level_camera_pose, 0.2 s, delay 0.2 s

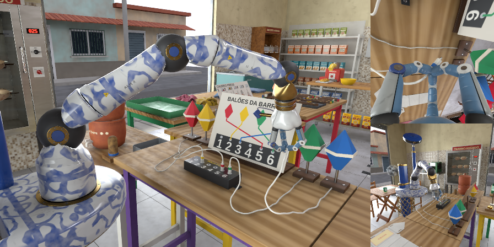R 326 309 789, 17 97 16, 91 -22 34, 2, tips 0 -10 132, 5 3 130, -8 6 132. Base. Camera 1278, 0 27 96, 100 -1 0
R581577447517597516591478534002t500500500i500500500m500500500 B500500500

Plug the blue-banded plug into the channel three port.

R566574458518598496573490568000t500504497i498499499m505496496
